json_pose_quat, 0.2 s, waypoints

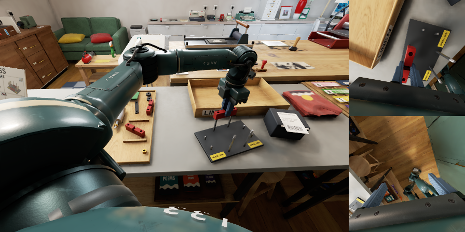R 319 -362 1093, -1 0 -100, -85 -53 1, 110. L 560 195 954, -1 1 -100, -50 -87 0, 18. Base. Head 41 42. Camera 92 55 1330, 56 49 -67, 66 -75 0
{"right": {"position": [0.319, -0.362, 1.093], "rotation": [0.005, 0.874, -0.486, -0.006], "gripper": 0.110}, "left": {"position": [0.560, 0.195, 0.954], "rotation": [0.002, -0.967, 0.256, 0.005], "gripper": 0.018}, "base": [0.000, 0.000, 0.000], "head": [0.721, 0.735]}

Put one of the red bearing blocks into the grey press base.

{"left": {"position": [0.561, 0.194, 0.944], "gripper": 0.011}}
